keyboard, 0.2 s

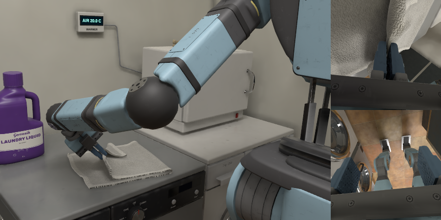R 807 297 1024, 0 100 0, 66 0 -75, 94. L -181 414 970, 58 74 33, 64 -67 37, 4. Camera 1328, 1 27 96, 100 -5 0

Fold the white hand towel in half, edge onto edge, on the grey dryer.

L> a10 s10 i1 l1 x4
